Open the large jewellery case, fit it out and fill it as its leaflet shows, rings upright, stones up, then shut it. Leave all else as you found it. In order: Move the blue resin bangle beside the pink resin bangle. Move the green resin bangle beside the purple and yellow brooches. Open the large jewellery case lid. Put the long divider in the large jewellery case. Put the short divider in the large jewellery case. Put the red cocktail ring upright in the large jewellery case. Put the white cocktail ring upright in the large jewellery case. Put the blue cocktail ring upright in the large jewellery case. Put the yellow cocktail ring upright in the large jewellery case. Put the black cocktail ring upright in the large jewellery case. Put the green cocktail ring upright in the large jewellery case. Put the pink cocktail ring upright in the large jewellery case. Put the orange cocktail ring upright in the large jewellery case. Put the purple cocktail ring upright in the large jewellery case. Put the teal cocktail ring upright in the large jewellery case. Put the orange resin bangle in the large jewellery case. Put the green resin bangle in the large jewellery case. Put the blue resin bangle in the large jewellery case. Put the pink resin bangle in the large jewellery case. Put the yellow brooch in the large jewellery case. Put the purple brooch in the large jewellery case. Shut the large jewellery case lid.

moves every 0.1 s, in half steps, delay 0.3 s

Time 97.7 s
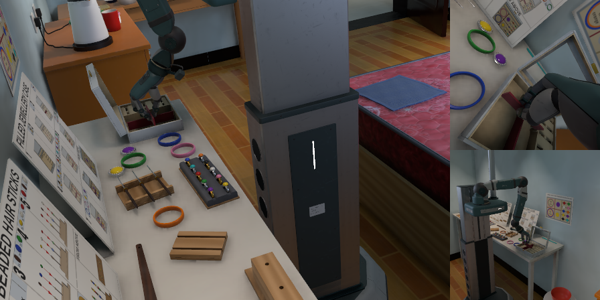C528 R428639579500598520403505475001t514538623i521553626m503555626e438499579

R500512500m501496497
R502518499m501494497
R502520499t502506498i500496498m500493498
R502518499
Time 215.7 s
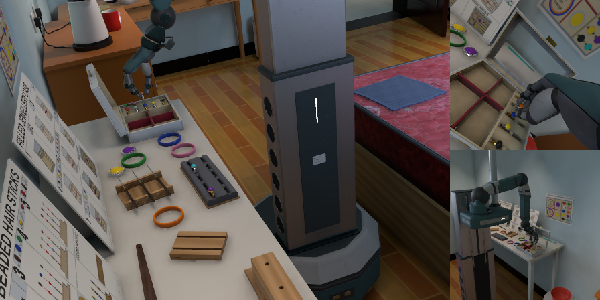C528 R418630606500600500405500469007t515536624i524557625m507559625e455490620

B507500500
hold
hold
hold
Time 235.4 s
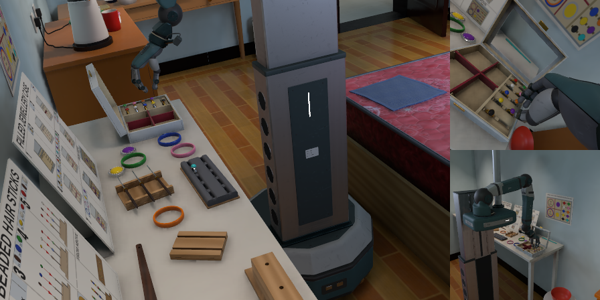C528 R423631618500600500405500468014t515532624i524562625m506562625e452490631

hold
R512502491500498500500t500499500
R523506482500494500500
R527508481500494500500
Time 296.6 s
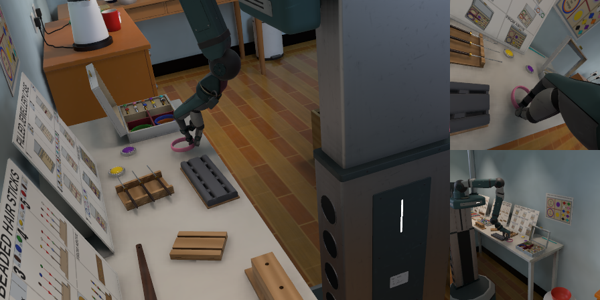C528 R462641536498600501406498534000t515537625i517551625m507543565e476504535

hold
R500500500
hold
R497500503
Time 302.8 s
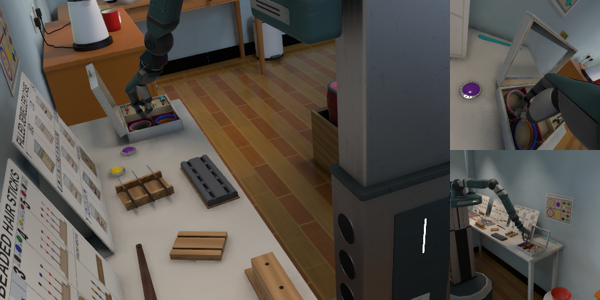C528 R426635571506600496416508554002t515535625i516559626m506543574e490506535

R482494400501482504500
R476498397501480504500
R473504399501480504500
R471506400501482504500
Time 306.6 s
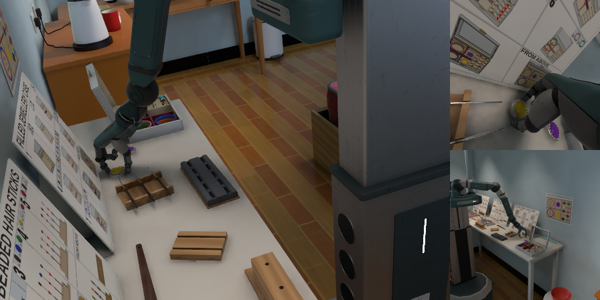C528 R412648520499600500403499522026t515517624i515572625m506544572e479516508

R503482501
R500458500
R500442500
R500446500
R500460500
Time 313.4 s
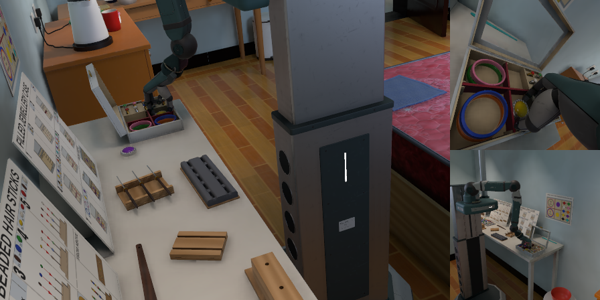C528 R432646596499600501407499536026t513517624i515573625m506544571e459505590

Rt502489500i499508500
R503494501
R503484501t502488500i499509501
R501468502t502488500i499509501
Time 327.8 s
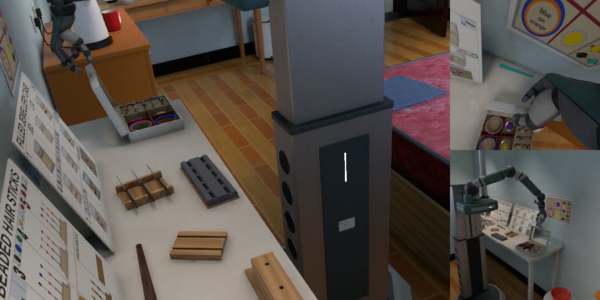C528 R391593570552585495415553509018t515524624i516570625m506544574e460478567

hold
R500500500
hold
B503500500
B513500498
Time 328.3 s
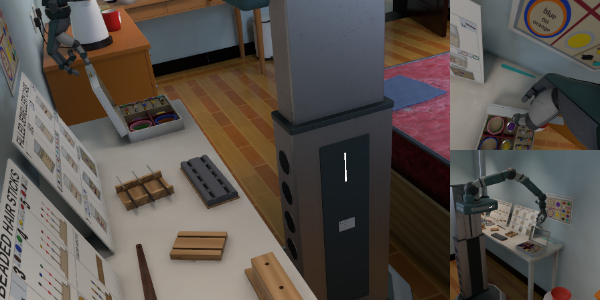C528 R390593569554584495417555508018t515524624i516570625m506544574e458482566

B526500497
B532500496
B526500496
hold
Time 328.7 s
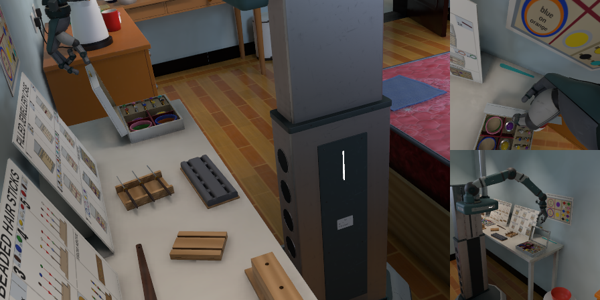C528 R389593572554584495417554509018t515524624i516570625m506544574e457482569

hold
hold
hold
hold
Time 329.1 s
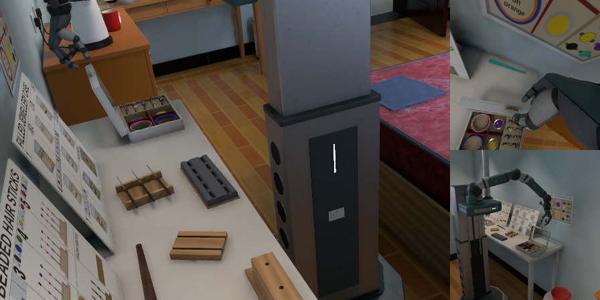C528 R386593583554584494417555509018t515524624i516570625m506544574e454482579

hold
hold
hold
hold
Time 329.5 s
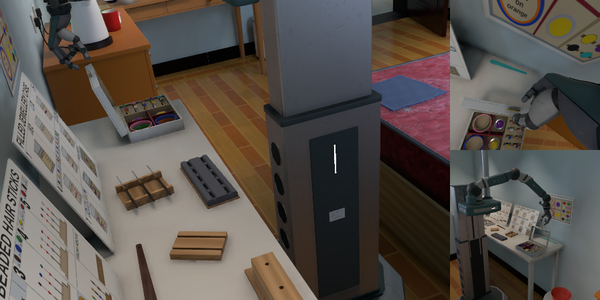C528 R386593583554584494417555509018t515524624i516570625m506544574e454482579

hold
R506518504
R509538507500502500500
R512548508
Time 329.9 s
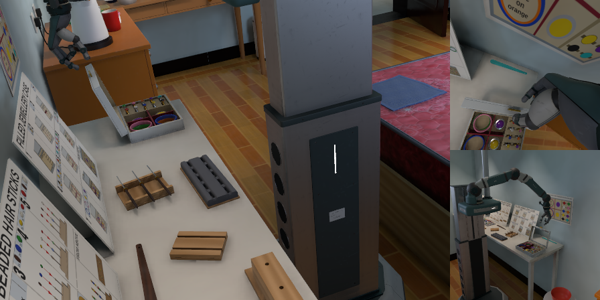C528 R387593582554584494417555509018t515524624i516570625m506544574e454482579

R514544507501502502500
R528524510501502513500
R540498514503504525500
R550486517503504529500
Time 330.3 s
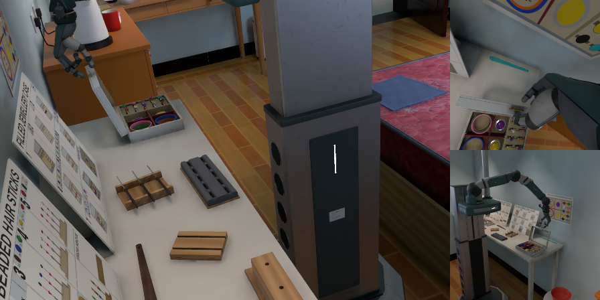C528 R388601584554584493417555510018t515524624i516570625m506544574e453486579

R555486519505506528500
R556492521505506528500i499499500
R556496521505506528500
R555500519506506530500
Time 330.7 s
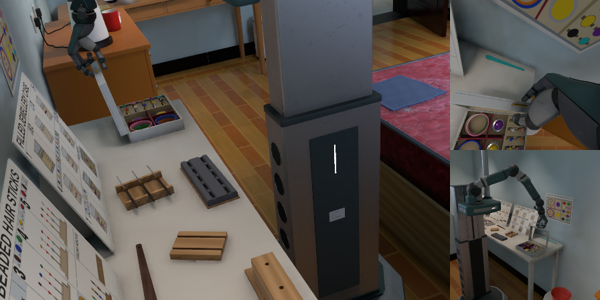C528 R397602587539592494409539514018t515524624i516570625m506544574e457476581

R553504520506506530500
R550508519507506527500
R548510518507506527500
R548512518507506529500
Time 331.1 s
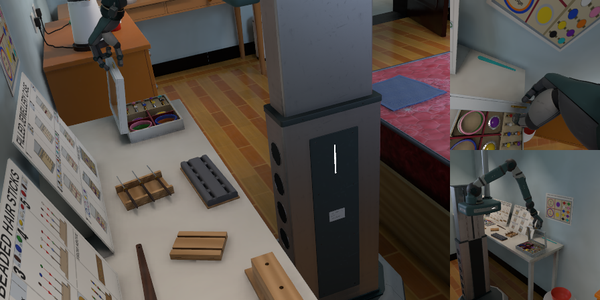C528 R408601591517599496403517519018t515524624i515570625m506544574e464465583

R548516518507506529500
R548520518507506529500
R547524516507506529500
R546528514507506529500
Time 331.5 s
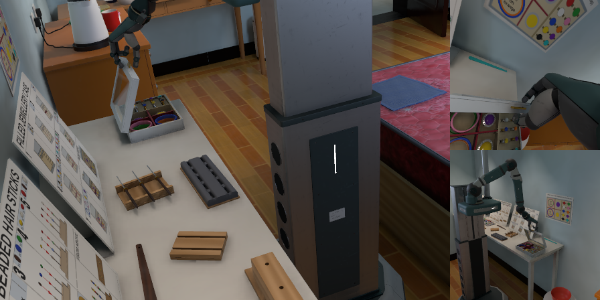C528 R417604594495600501403495524018t515524624i515570625m506544574e464465587

R545534515509506529500
R545538515509506529500
R542542513509506529500
R539546512509506529500
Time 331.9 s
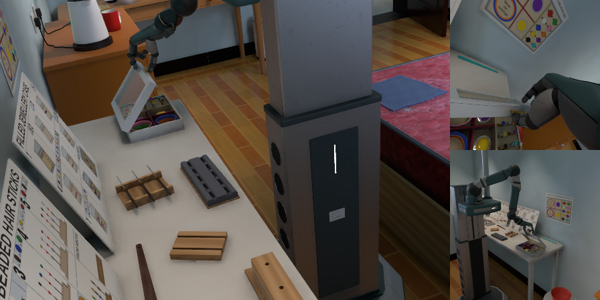C528 R427609598474596507408473527018t515524624i515570625m506544574e460476592

R537552511509506529500
R536560509509506529500
R533566508510506526500
R524564506508504520500
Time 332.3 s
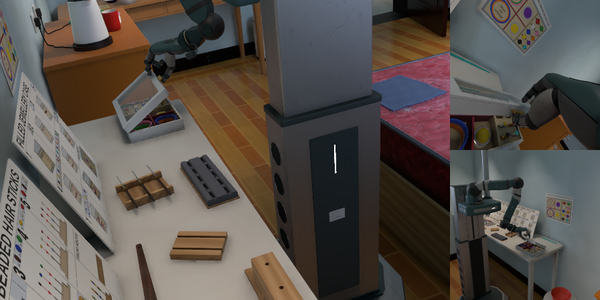C528 R435618601456588516417453529018t515524624i515570625m506544574e454499597

R517554504506502515500
R512542502504502509500
R509532501502502506500
R512522504501502504500t500501500
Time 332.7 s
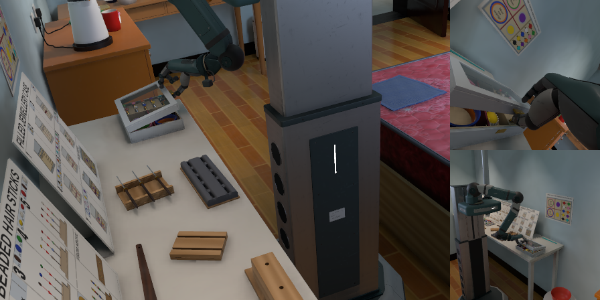C528 R441632602442578523427438528018t515523624i515570625m506544574e456526600

R523514508501504504500
R530504512501506502500
R533496513500508500500
R523496508
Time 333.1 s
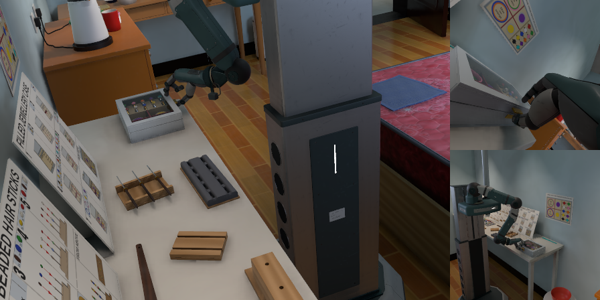C528 R443638603439575525431434528018t515524624i515570625m506544574e459537600

R508498503500502500500
hold
hold
R509486507498504494500t500494500i500506500
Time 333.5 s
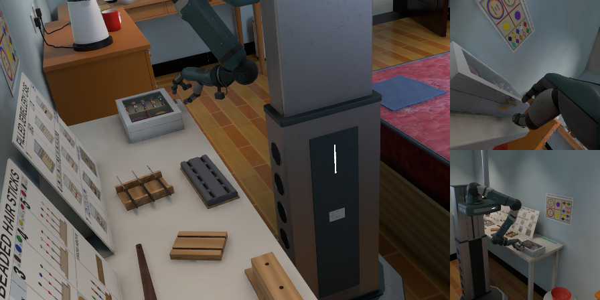C528 R449637605439574528432433531018t515524624i515570625m506544574e461540603

R519468514494506490500t500482500i500518500
R525450520492510486500t500471500i500529500
R531440524491512482500t500471499i500527499
R534436527490512480500t500479498i501519498
R532440526491512482500t500489498i501509498
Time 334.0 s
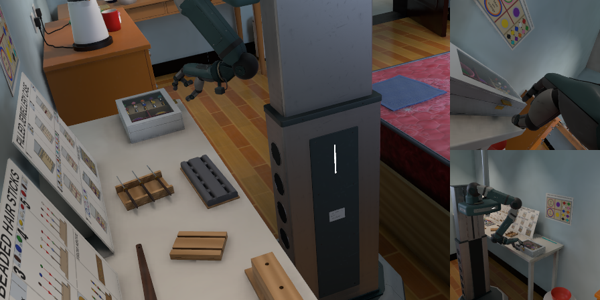C528 R451634607443577528431437534026t515519624i515576626m506544574e461536606

R525454520492510486500
R516470513494506491500
R509484507
R503494503499502498500
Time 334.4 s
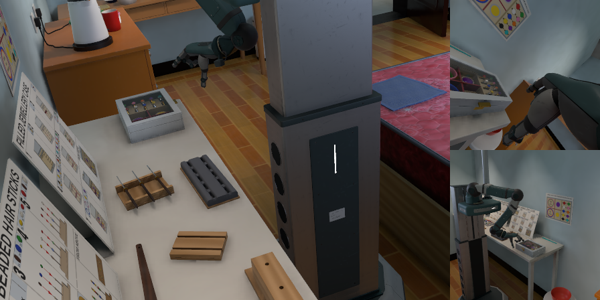C528 R458621612457586526426449545070t515489623i515605624m506544574e461517614

hold
hold
hold
hold
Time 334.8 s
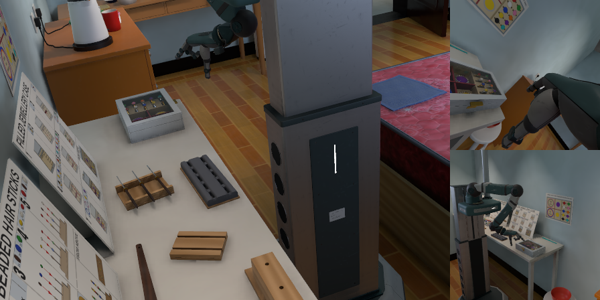C528 R461617613461589525426454548072t515488623i515606624m506544574e463510617

hold
hold
hold
hold
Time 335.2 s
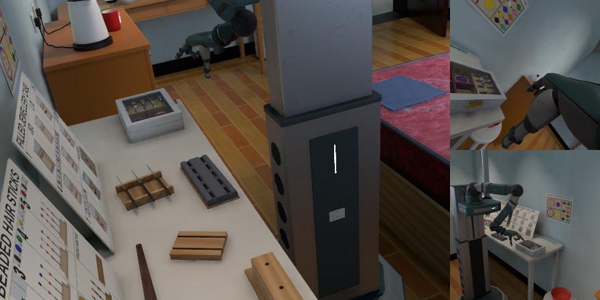C528 R461617613461589525426454548072t515488623i515606624m506544574e463510617

hold
hold
hold
hold
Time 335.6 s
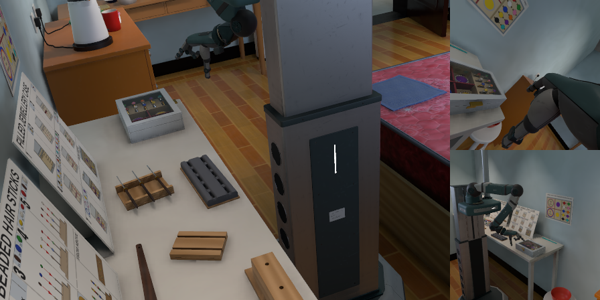C528 R461617613461589525426454548072t515488623i515606624m506544574e463510617

done
